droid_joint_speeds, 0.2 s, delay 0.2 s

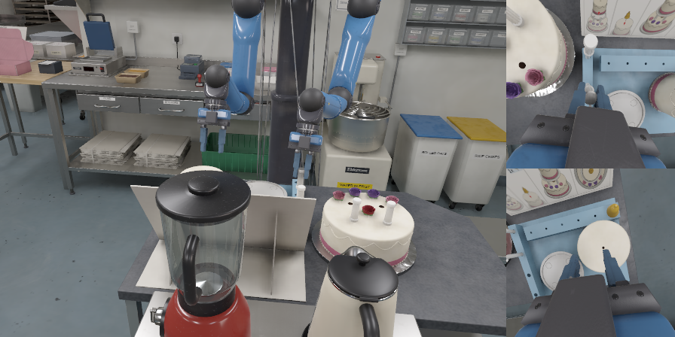R joints 19 4 123 2 -106 -5, 476 -342 210, 35 -8 -93, -22 -98 0, 46. L joints -32 23 87 -4 -89 12, 573 -72 168, 35 -13 -93, -33 -94 1, 22. Torso joints 804. Base. Camera 1598 -309 696, -89 8 -44, 7 100 3

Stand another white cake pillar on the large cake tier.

[0.00, 0.00, 0.00, 0.00, 0.00, 0.00, 0.51, 0.06, 0.17, 0.33, 0.02, -0.49, -0.09, 0.90, 0.000, 0.000, 0.000, 0.00]
